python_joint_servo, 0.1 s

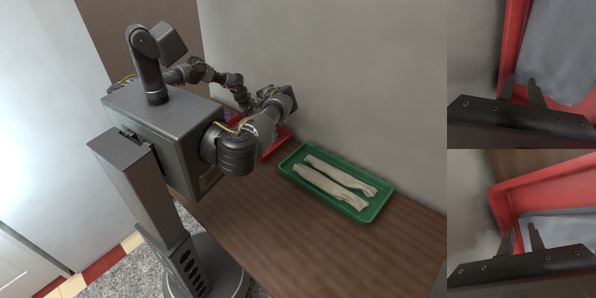R joints 82 -6 -119 49 -55 -7 67, 681 -54 887, 35 -5 -94, -93 13 -35, 28. L joints 85 6 -125 55 -43 0 -132, 709 135 887, 35 -5 -94, -93 14 -35, 28. Torso joints 835. Base. Camera -274 -543 1755, 53 50 -68, 62 -78 -9
right.servo_j([1.431, -0.098, -2.075, 0.849, -0.964, -0.129, 1.176])
right.gripper.move(0.028)
left.servo_j([1.479, 0.103, -2.176, 0.956, -0.755, -0.008, -2.300])
left.gripper.move(0.028)
torso.move(0.835)
base.move(0.000, 0.000, 0.000)

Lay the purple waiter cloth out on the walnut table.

right.servo_j([1.478, -0.064, -2.025, 0.953, -1.039, -0.112, 1.218])
left.servo_j([1.536, 0.140, -2.152, 1.064, -0.823, 0.005, -2.262])
